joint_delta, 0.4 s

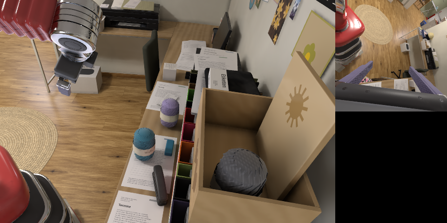R joints 42 1 98 40 102 10, 407 -119 446, 19 69 -70, 72 39 58, 128. Camera 184 -693 781, 57 52 -64, 71 -70 7

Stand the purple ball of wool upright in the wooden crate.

R377558414368459286497
